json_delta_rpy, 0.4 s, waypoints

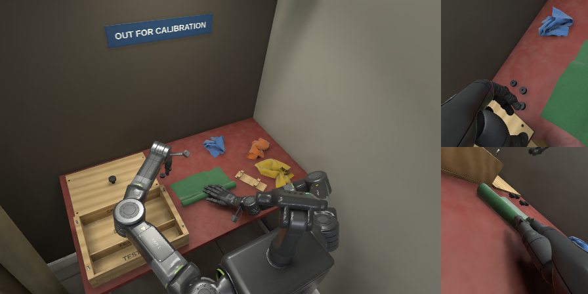R 480 -112 818, 34 19 -92, 85 36 39, 31, tips 55 103 75, 27 144 96, 4 154 102, -17 145 97, -40 122 85. L 640 79 1022, -8 4 -100, -90 42 8, 36, tips 15 -21 124, 24 -73 125, 6 -72 125, -10 -40 66, -21 -39 60. Base. Camera -194 369 2026, 60 -40 -69, -49 -87 9

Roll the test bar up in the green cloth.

{"right": {"position": {"x": 17.7, "y": -0.2, "z": -3.1}, "rotation": {"roll": 0.1, "pitch": 0.2, "yaw": 0.0}, "thumb": {"thumb_x": 0.2, "thumb_y": 0.1, "thumb_z": -0.7}, "index": {"index_x": -0.2, "index_y": -1.0, "index_z": 0.3}, "middle": {"middle_x": 0.0, "middle_y": -0.1, "middle_z": 0.2}, "ring": {"ring_x": 0.1, "ring_y": -0.4, "ring_z": 0.4}, "little": {"little_x": -0.1, "little_y": -0.1, "little_z": 0.0}}, "left": {"position": {"x": 0.0, "y": 0.0, "z": 0.1}, "thumb": {"thumb_x": 0.0, "thumb_y": -0.7, "thumb_z": 0.0}, "middle": {"middle_x": 0.0, "middle_y": 0.1, "middle_z": 0.0}, "ring": {"ring_x": -0.1, "ring_y": 0.2, "ring_z": -0.7}, "little": {"little_x": 0.2, "little_y": 0.0, "little_z": 0.1}}}
